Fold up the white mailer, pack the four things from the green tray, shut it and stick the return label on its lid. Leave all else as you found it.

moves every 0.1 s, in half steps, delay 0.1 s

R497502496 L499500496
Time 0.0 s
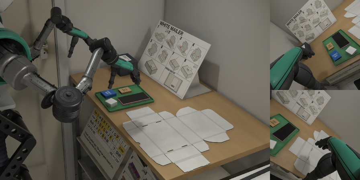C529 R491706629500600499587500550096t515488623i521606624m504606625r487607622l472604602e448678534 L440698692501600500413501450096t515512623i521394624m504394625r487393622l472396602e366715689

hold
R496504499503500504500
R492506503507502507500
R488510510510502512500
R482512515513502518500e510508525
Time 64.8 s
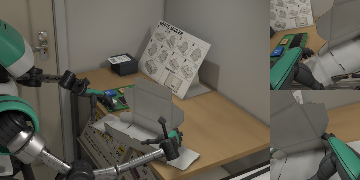C529 R527745587444551565578507562096t519463605i521628607m504630608r487631604l470624584e457742522 L470741626537587468432502426096t515518620i521389621m504388622r488389619l473393601e382728683

L505510503490488491500t500501499i500499499m500499500r500498499l499497498
Ri500501500 Lt500505497i500495496m500496497r500493496l500495496
Lt501509494i500491493m500490493r500491494
L502504502t500507495r500492495l500495495
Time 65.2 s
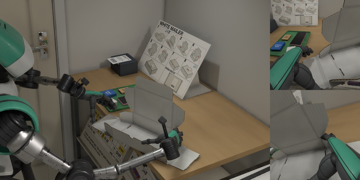C529 R527745587444551565578507562096t520463606i521630607m504631608r487631604l470624584e457741522 L471741626545583466439501421096t516526616i521381616m504380617r488380614l472385595e379730683

Lt499503497r500496497l499495496
Ri501499500
hold
L510510498498500498500
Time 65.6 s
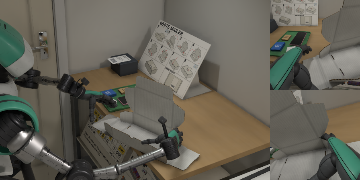C529 R527745587444551565578507562096t520463606i521629607m504631608r487631604l470624584e457741522 L471741626545583466438501421096t515529613i521378614m504377615r488377611l471381590e378730683

L529528491490500489500
Rr500500501 L545538480487500486500
Rt481510506 L552532471490500489500
Ri501500500 L546520472495500493500t501496503i500503503m500505504r500505504l501503503
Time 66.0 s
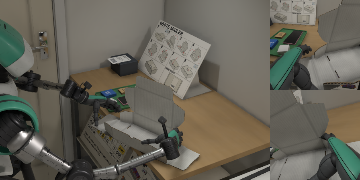C529 R527745587444551565578507562096t520463606i521629607m504631608r487631604l470624584e457741522 L479746622550577460438500421096t515529613i521378614m504377615r488377611l471381590e380735679

Rr501500500 L526510485t501491506i500509507m500511507r500511507l501508507
Ri501500499 L508502497t500489507i500512508m500513508r500513508l501510508
L500500502i500514508m500513507r500513507l500510508
L500500502t500495502i500505502m500512504r500511504l500510507
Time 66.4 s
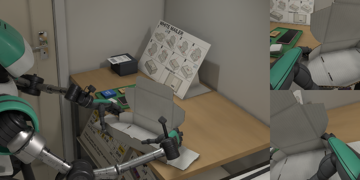C529 R527745587444551565578507562096t520463606i521629607m504631608r488631604l470624584e457741522 L482747620552575460438501421096t515519620i521389622m504390624r488390620l472391599e382736677

L503500504t500497501i500498498m500512502r500511502l500510506
L503500504t500493503i500496497m500511500r500511500l500509505
Rr499500500 L502500502t500490504i500495497m500512500r500512500
Ri500501501 L502500502t500490503m500502500r500512500
